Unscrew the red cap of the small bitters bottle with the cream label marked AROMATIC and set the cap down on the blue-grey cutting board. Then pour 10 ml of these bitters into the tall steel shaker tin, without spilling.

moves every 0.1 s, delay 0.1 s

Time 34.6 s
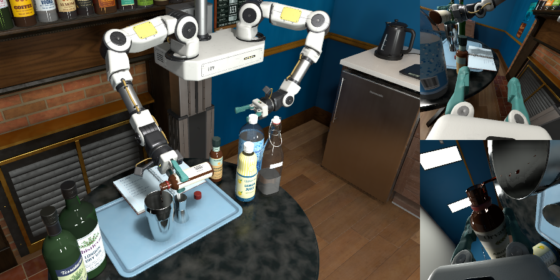C533 R479659444557536426478593529044e419590536 L526662550413513452452501588067e601591611

hold
hold
hold
hold
hold
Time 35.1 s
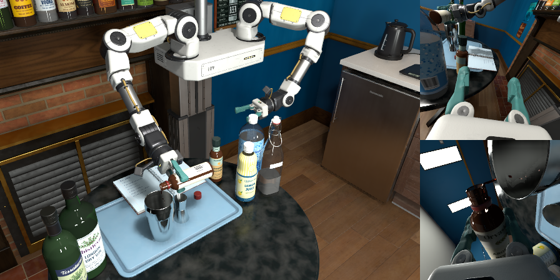C533 R479659444557536426478593529044e419590536 L526662550413513452452501588067e601591611

hold
hold
hold
hold
hold
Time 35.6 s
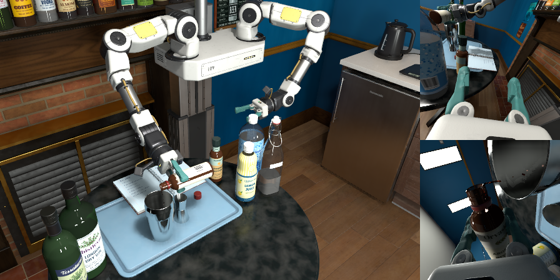C533 R479659444557536426478593529044e419590536 L526662550413513452452501588067e601591611

R499502503496497504500
R499504504493495509500
R500501505492495511500
R500496506492495510500
R501494506493495509500
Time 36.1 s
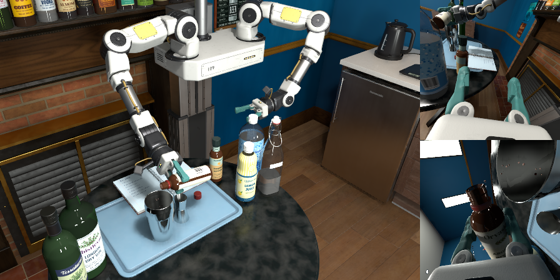C533 R479661445557536426467592520044e419590536 L526662550413514452452501588067e601591611

R501495506494496507500
hold
hold
R501499502500500500500
hold
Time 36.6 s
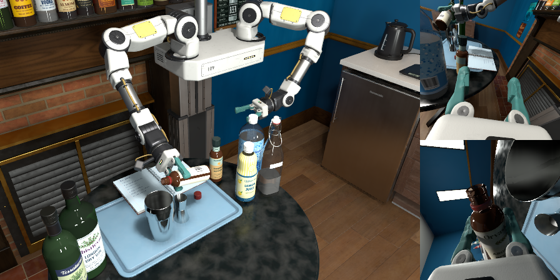C533 R479659447557536426457590510044e418589537 L526662550413513452452501588067e601591611

hold
hold
hold
hold
hold
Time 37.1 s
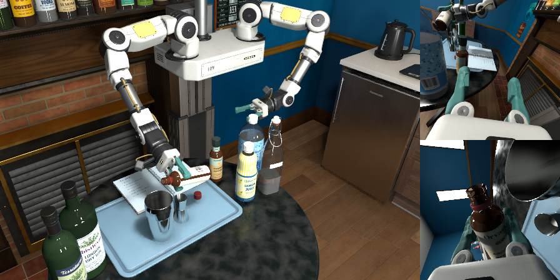C533 R479659447557536426457590510044e418589537 L526662550413513452452501588067e601591611

hold
hold
R500499502499499501500
R504500505496497504500
R508501508491495507500
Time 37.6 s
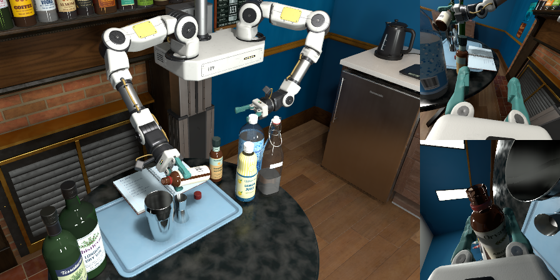C533 R479659447558536427455589509044e418589537 L526662550413513452452501588067e601591611

R512503510487493510500
R515504511484491512500
R517505513482490513500
R517505514482490514500
R516505513482491514500
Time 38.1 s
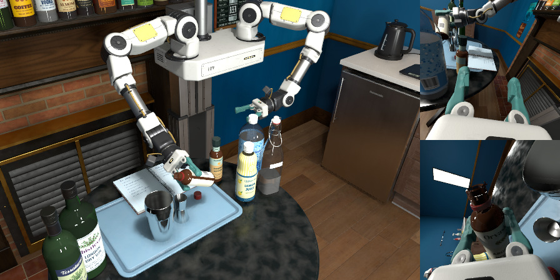C533 R486662452562528427439576478044e419593536 L526662550413514452452501588067e601591611

R517505513482491513500
R517505513481492513500
R517505513481492513500
R516504513481492513500
R516505514481493514500
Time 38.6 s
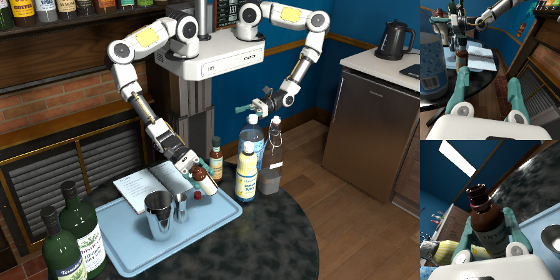C533 R495665458567519428429546447044e421598535 L526662550413514452452501588067e601591611

R516505513480494514500
R517506513480494513500
R515509512482494511500
R513513511485495510500e510522500
R508515507491497506500e508524504
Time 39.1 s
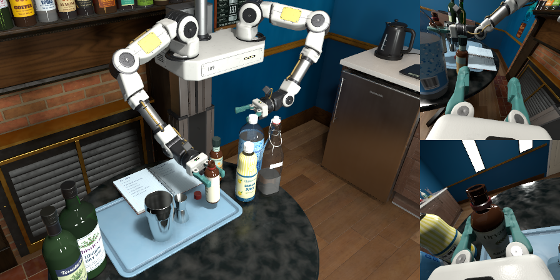C533 R503670463571511430430508429044e424605534 L526661550413513452452501588067e601591611

R503516504496499503500
R500515503
R499513502
R499508502
hold
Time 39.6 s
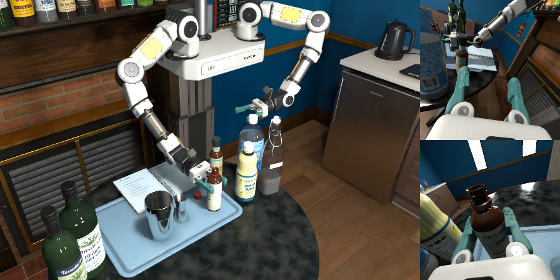C533 R505677465572509431431500428044e428613535 L526662550413513452452501588067e601591611

hold
hold
hold
hold
hold
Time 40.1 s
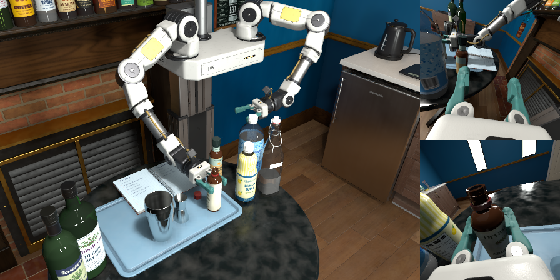C533 R505677465572509431431500428044e428613535 L526662550413513452452501588067e601591611

R500501501500500501524
hold
hold
hold
hold
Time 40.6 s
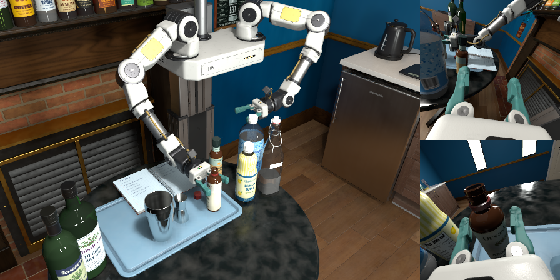C533 R505678464572510431431500428068e428614535 L526662550413513452452501588067e601591611

hold
R495496506
R488492513
R479487521e477495519
R472483529e471490526
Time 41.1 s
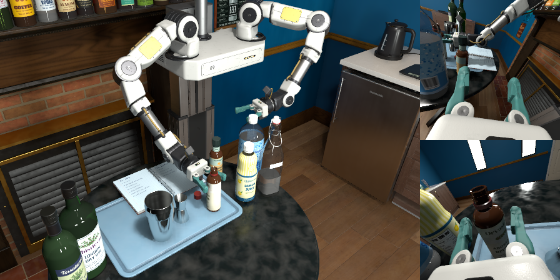C533 R503677467571510431430500428068e425612536 L526662550413513452452501588067e601591611

R468481532
R469482531
R475486526e481487523
R482489519e487494520
R489493511e493496511
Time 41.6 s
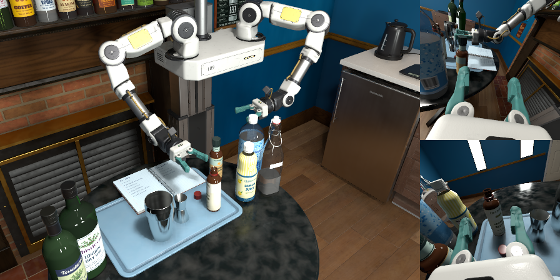C533 R487668482571510431430500428068e411603551 L526662550413513452452501588067e601591611

R495496506
hold
hold
R500500501
hold
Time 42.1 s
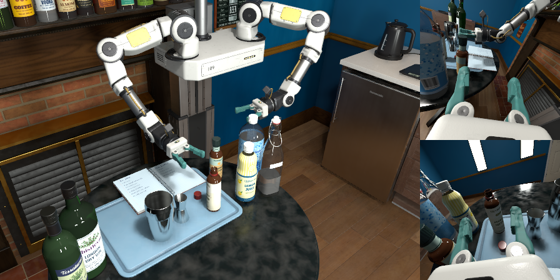C533 R485666484572510431431500428068e408602554 L526661550413513452452501588067e601591611

hold
hold
hold
hold
hold
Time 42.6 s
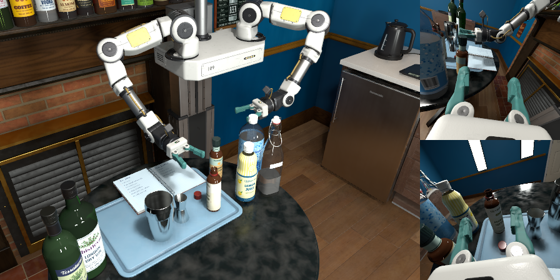C533 R485667484572510431431500428068e408602554 L526661550413513452452501588067e601591611

hold
hold
hold
hold
hold
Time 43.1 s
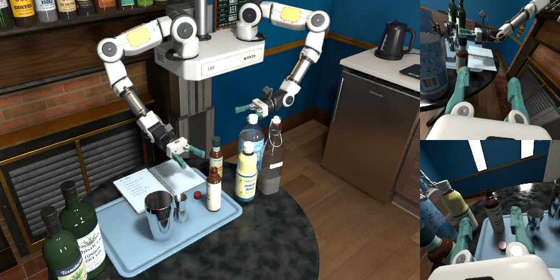C533 R485667484572510431431500428068e408602554 L526661550413513452452501588067e601591611

hold
hold
hold
hold
hold
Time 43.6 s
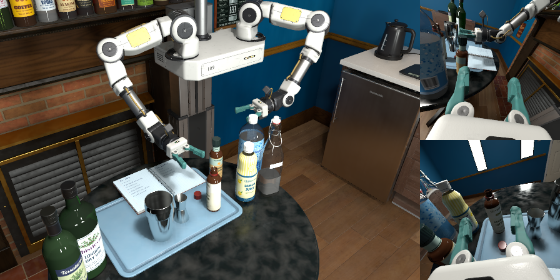C533 R485667484572510431431500428068e408602554 L526661550413513452452501588067e601591611

done
